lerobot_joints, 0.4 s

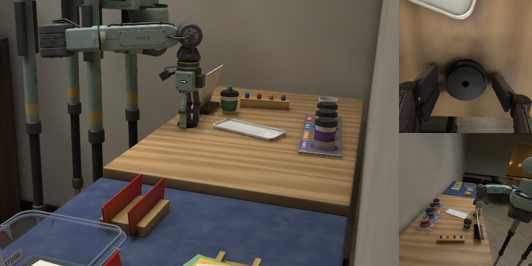R joints 116 93 -81 142 99 -93 27, 438 -206 18, 0 0 -100, 1 -100 0, 73. Torso joints 598. Base. Camera 903 -1606 445, -28 91 -30, 95 30 3
{"j1.pos": 115.8, "j2.pos": 92.9, "j3.pos": -81.4, "j4.pos": 142.4, "j5.pos": 98.7, "j6.pos": -92.7, "j7.pos": 26.5, "grip.pos": 60, "t1.pos": 598.3, "forward.pos": 0.0, "left.pos": 0.0, "turn_left.pos": 0.0}

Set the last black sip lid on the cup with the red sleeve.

{"j1.pos": 115.8, "j2.pos": 93.0, "j3.pos": -81.4, "j4.pos": 142.4, "j5.pos": 98.7, "j6.pos": -92.7, "j7.pos": 26.5, "grip.pos": 46, "t1.pos": 598.3, "forward.pos": 0.0, "left.pos": -0.2, "turn_left.pos": 0.0}
